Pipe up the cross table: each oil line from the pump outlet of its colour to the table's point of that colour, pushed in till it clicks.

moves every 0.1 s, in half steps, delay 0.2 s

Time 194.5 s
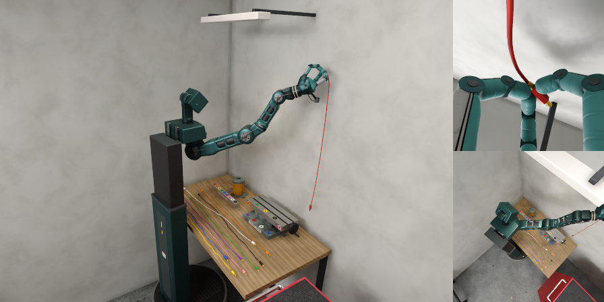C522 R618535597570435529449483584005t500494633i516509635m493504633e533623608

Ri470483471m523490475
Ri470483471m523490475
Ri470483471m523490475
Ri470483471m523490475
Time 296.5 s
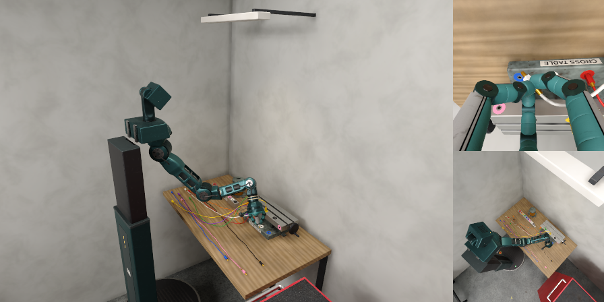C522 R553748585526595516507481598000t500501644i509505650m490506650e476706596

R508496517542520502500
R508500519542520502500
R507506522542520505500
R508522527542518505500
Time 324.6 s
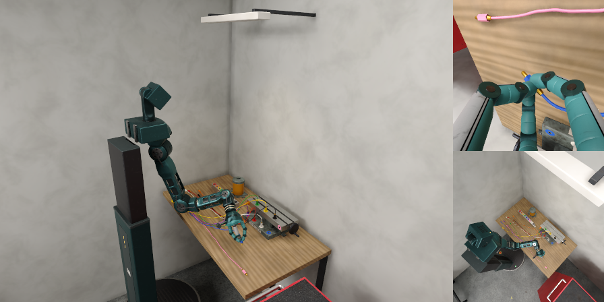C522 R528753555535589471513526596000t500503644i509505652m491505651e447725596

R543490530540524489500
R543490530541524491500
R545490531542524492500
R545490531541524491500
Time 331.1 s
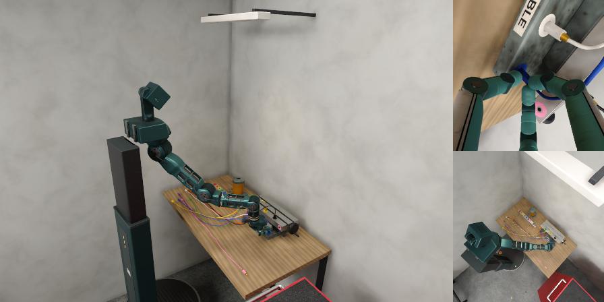C522 R566759584561569538558428537007t500482653i508504649m493504649e478701585

R499496498i513508504m486508504
R500494500i515509504m484509504
R501492502i507504502m494504502
Ri500500501m501500500
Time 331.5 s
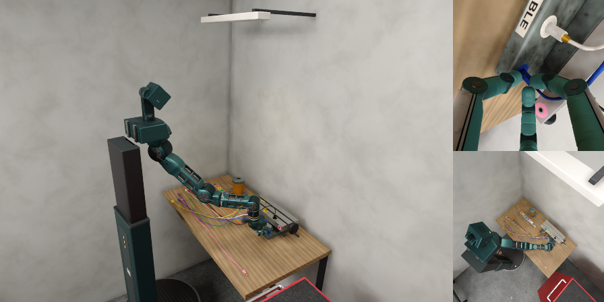C522 R566759584560570538560429537021t500481653i516509652m484509652e478702585

R496494501i497498499
R487480493i497498499m503498499
R474460483498500501500
R457442468488494501500
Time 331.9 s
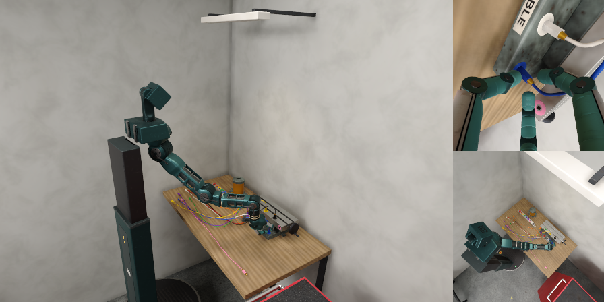C522 R565758584560571538560429537024t500481653i518510653m482511653e477703585

R444438457480486503500
R446456453470480503500
R454480454462476507500
R462496458458474508500
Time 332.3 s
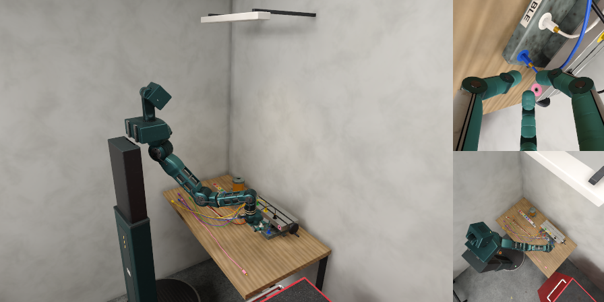C522 R556746576557575534558434548023t500481653i517510652m483510652e472708584

R466502460456474509500
R468504462458474508500
R466504460458474508500
R468506462458474508500
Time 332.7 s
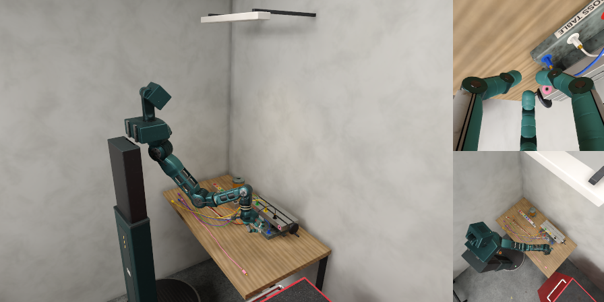C522 R548745567547586519549457575023t500481653i517510652m483510652e468711586

R469506463456474509500
R469506463456474509500
R470508465458474508500
R469508466458476508500
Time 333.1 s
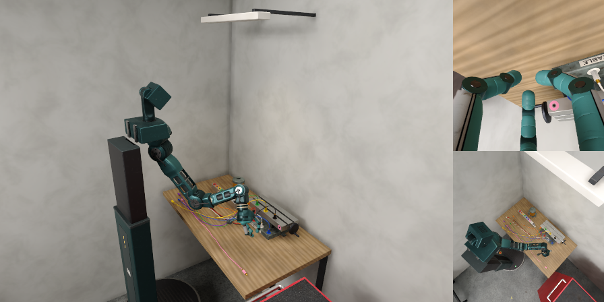C522 R541747558540592499534486593022t500481653i517510652m483510652e463716590

R469506466456476509500
R467506465457476510500
R467506465457474510500
R469506466459474509500
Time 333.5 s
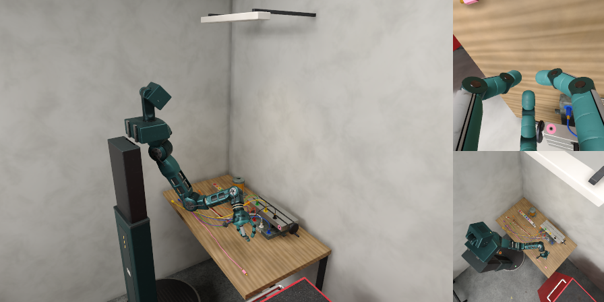C522 R534748550536590477516518597022t500481653i517510652m483510652e453722593

R469508466459476509500
R467510465457476510500
R467512465457474510500
R470512465459474512500
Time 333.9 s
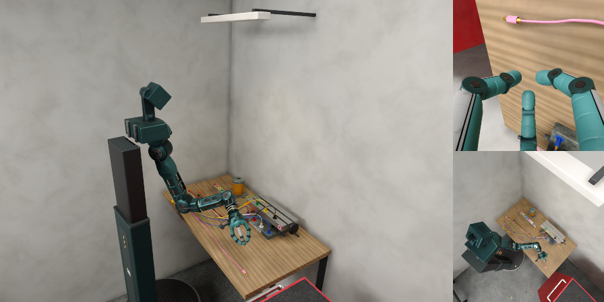C522 R527749542536583457496547588022t500481653i517510652m483510652e441727595

R470514465459476512500
R474526460460476514500
R481540459464476513500
R493548468479484509500
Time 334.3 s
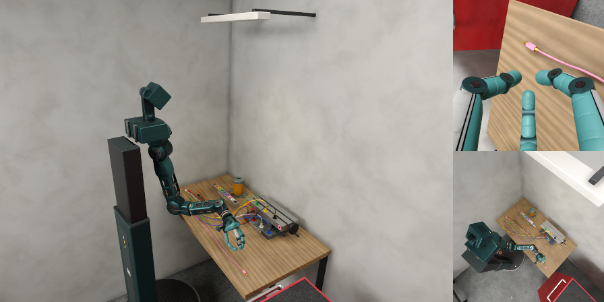C522 R521752534538571440476570567022t500481653i517510652m483510652e429730597

R502544480492492503500
R507526489
hold
hold
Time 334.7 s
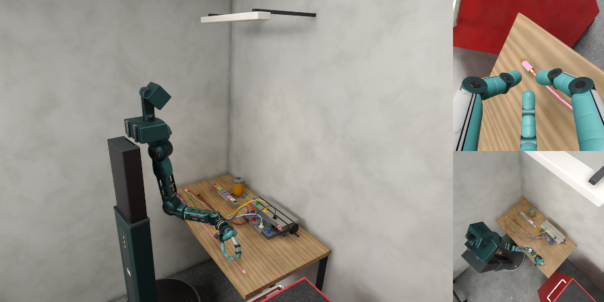C522 R519761527541565435465576554022t500481653i517510652m483510652e428730596

hold
hold
R512506486
R525510470500502500500
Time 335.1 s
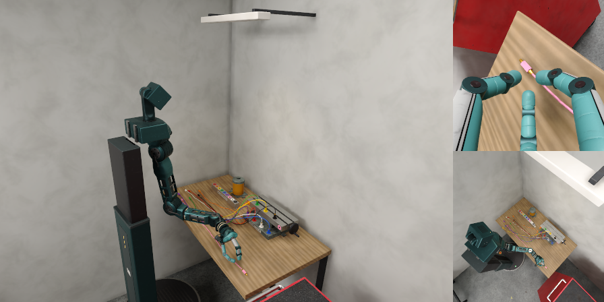C522 R520761527541565435465576554022t500481653i517510652m483510652e428730596

R530514464
R527520466
R522526470
R520530477
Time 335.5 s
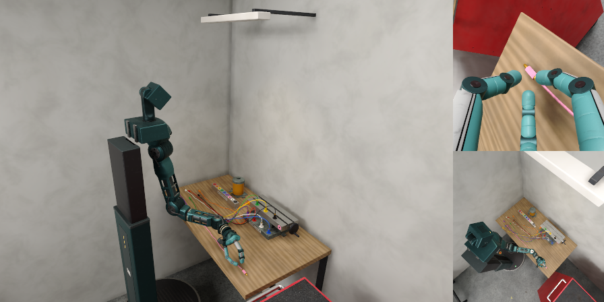C522 R525763521540565435466576555022t500481653i517510652m483510652e436728592

R512526486
R503518495
R500508500
R498504501
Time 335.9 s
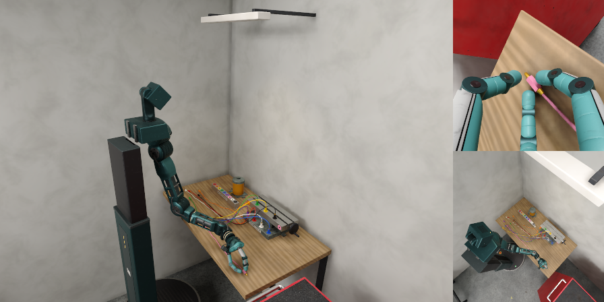C522 R528769517540565435466576555022t500481653i517510652m483510652e441726589

hold
hold
R500506500t500504500i499499501m501499501
R500508500t500506499i497498500m503498500
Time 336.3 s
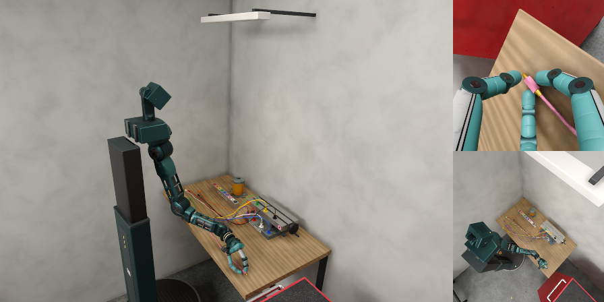C522 R528770517540564435466577555021t500481653i516509652m484510652e441726589

R500508500t500506499i497498500m503498500
R500508500t500506499i496498500m504498500
Rt500504500i499500501m501500501
Rt500508496i490494494m510494494
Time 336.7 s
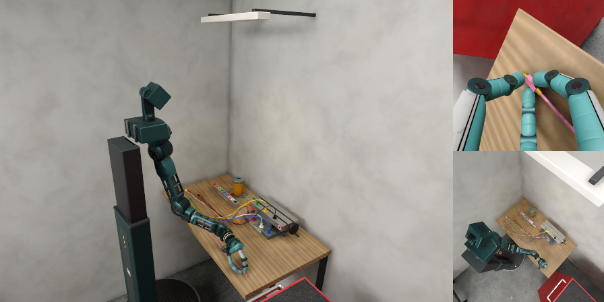C522 R528770517540564435466577555011t500487652i513507652m487507652e441726589

Rt500519487i474485480m526485480
Rt500529476i462478462m538478462
Rt500525478i461477458m539477458
Rt500521482m538478460
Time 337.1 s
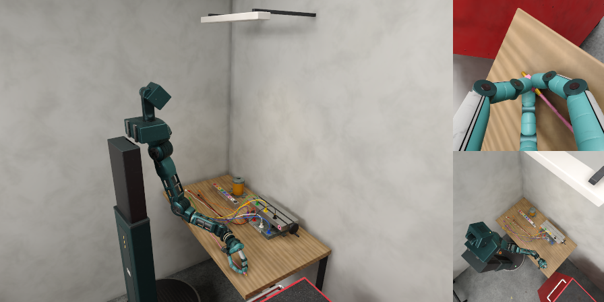C522 R528770517540564435466577555000t500500645i510506650m490506650e441726589

Ri462478460
hold
R500502500
R500498500
R500490500
R500472500
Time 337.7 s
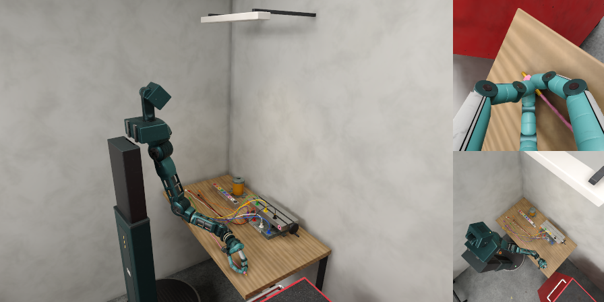C522 R528770517540564435466576555000t500501644i510506650m490506650e441726589

R500450500
R500428500
R501410502497498500500
R508406507491488502500
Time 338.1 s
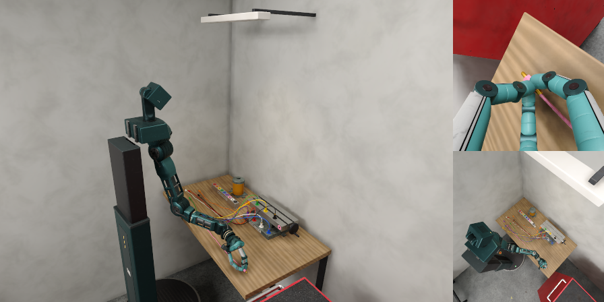C522 R528763517540565435466576555000t500501644i510506650m490506650e439727590

R512416516486476501500
R516440523480468500500
R521466530477462503500
R523484536475458504500
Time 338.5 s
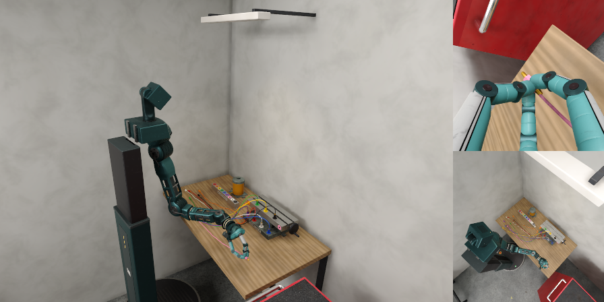C522 R530744519548560436460580545000t500501644i510506650m490506650e435728592

R525492539477458503500
R525500539478458504500
R525504539479458506500
R524504540481458508500
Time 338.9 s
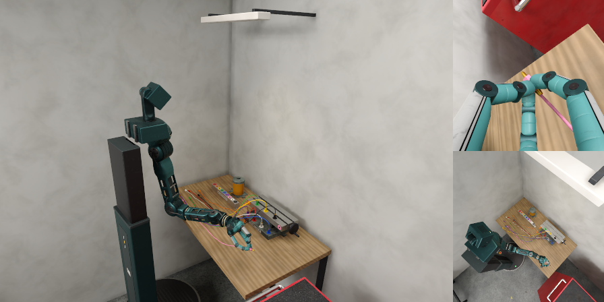C522 R536741527565551443448584516000t500501644i510505650m490506650e430729593

R525502542482458509500
R527502545483456511500
R531502547484456512500
R534506550485456514500
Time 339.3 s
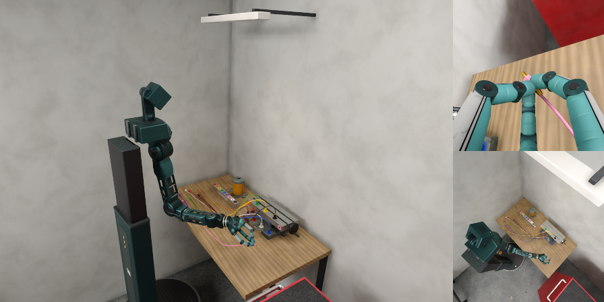C522 R541741537577548458442581487000t500501644i510505650m490506650e430729592

R537506554485456514500
R541506562487456513500
R545508567487454513500
R555514574489456511500
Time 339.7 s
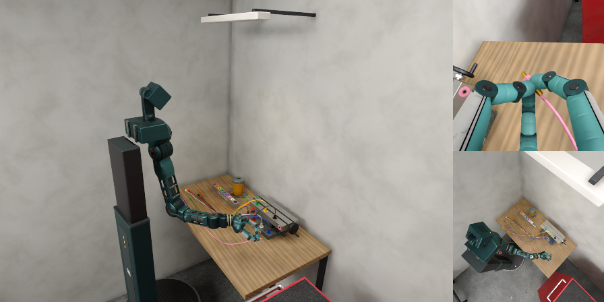C522 R549743548582552478443572460000t500501644i510505650m490506650e436727588

R564522579491458512500
R571528584495464509500
R572530583498470507500
R562524563500482503500
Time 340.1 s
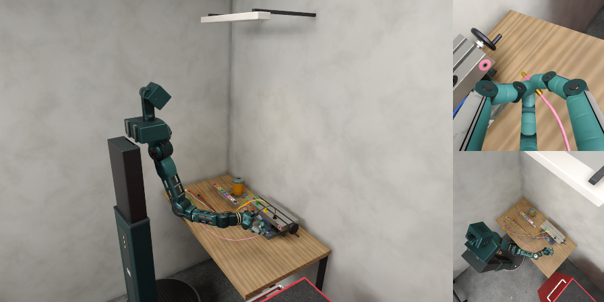C522 R561747565581558499454564438000t500501644i510505650m490506650e449722584

R544514537500492500500
R522506516500498500500
hold
hold
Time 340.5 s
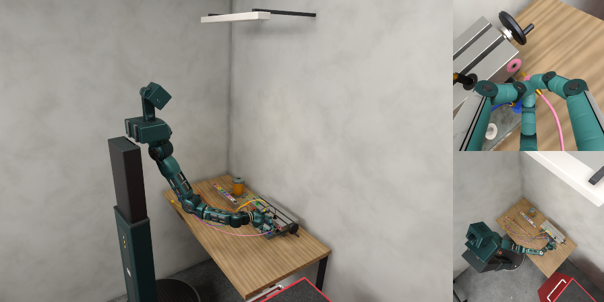C522 R573751577580560508460562433000t500501644i510505650m490506650e459717584

hold
hold
R504500502500498500500
R508500507499498498500
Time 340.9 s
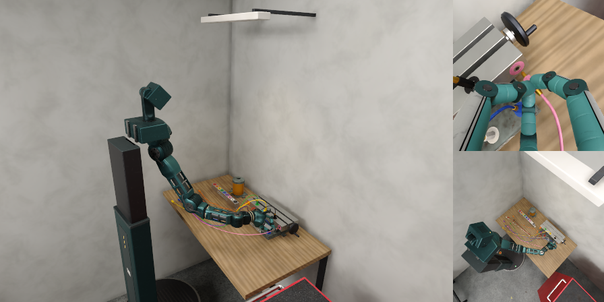C522 R573751577580560508460562433000t500501644i510505650m490506650e459717584

R509498505499498498500
R507500505
R507498505
R507500505
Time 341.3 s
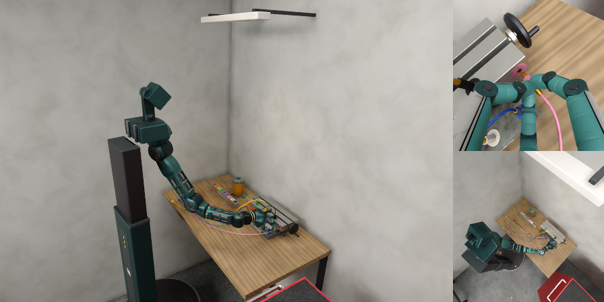C522 R575751578580559509461562432000t500501644i510505650m490506650e461716584

R509500505
R509500505
R511498507i462478459m538478459
R513498507
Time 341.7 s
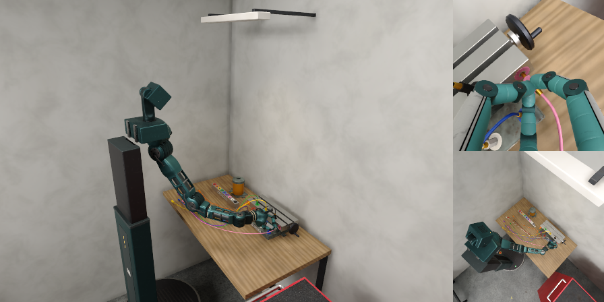C522 R576752579580560509461562432000t500501644i509505650m490506650e462715584

hold
R509498505
hold
hold
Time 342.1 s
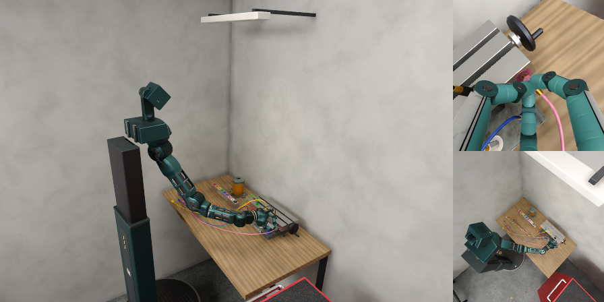C522 R577752580580560509461562432000t500501644i509505650m490506650e463714584

R503498500t500518485i463479462m537479462
R499498498t500506495i475486480m525486480
R499498498t500487505i497498497m504498497
Rt500478508i509505502m491505502
Ri510506503m490506503
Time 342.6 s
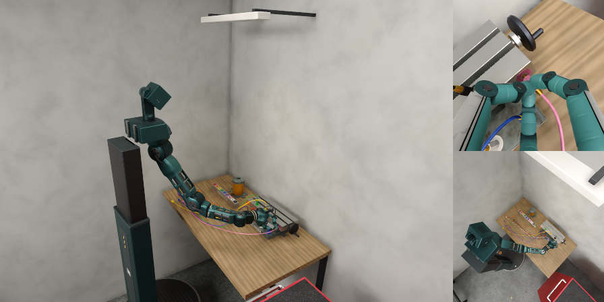C522 R577752580580560509461562432000t500500644i510506650m490506650e463715584

R499500498i511506503m489506503
R493500495502500499500t500495502i504503502m495503502
R489502493t500495502m499500500
R487504490t500497501i499499500
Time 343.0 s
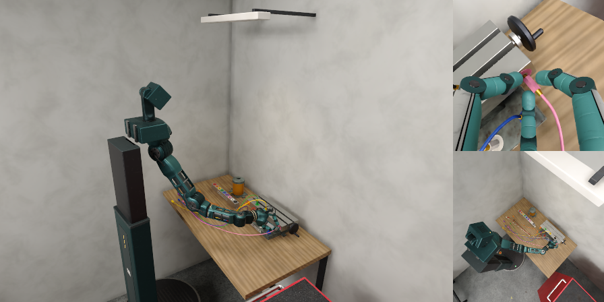C522 R576751579580559509461562432026t500481651i519511652m480511652e462715584

R487504490501502502500t500499500
Rt500501500m501499500
hold
R500500500
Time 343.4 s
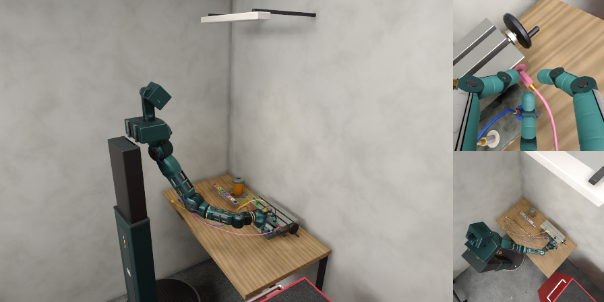C522 R574752577580559509461563433028t500478653i519511653m480511652e460716584

hold
Ri492495500m508495500
Ri478487488m522488488
Ri478487486m522487486
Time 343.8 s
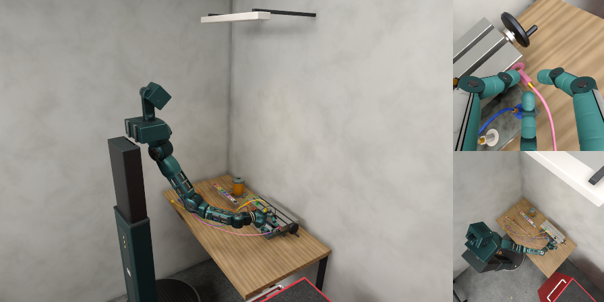C522 R574752577580559509461563433025t500479653i518510653m483510653e460716584

Ri479488484m521488484
Ri480488483m520488483
hold
hold
